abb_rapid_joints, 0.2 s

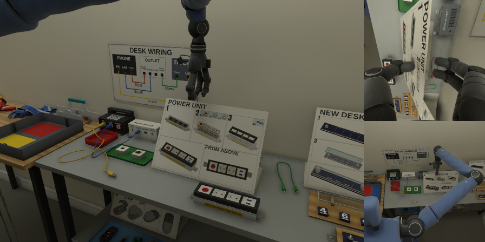R joints 118 59 -124 101 -77 11 130, 733 -497 286, 0 0 -100, 100 0 0, 40, tips 0 -32 159, 15 31 160, -15 30 160. Torso joints 795. Base. Camera -196 -862 593, 84 39 -38, 42 -91 0
MoveAbsJ [117.7,58.8,-124.0,101.5,-77.5,11.3,130.0], vmax, fine, tool0;
g_MoveTo 39.7;
Set_thumb [0.0,-31.9,158.6];
Set_index [15.2,30.5,160.0];
Set_middle [-15.2,29.9,159.7];
Set_torso [795.0];
Set_base [0.0,0.0,0.0];

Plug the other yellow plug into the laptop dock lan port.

MoveAbsJ [116.5,59.1,-124.0,101.7,-76.5,10.3,130.2], vmax, fine, tool0;
g_MoveTo 36.0;
Set_thumb [0.0,-30.9,158.6];
Set_index [15.2,29.5,160.0];
Set_middle [-15.2,28.9,159.7];
Set_base [-0.1,0.0,0.0];
